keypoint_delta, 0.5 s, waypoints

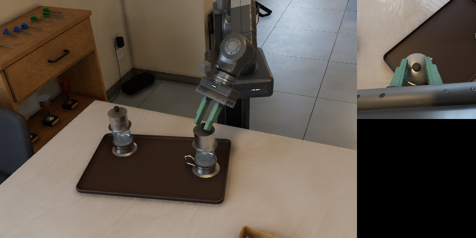R 16 647 905, -47 78 -42, -66 0 75, 30. Camera 822, -5 57 82, 100 8 0

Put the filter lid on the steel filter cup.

R518459516514501484486501516
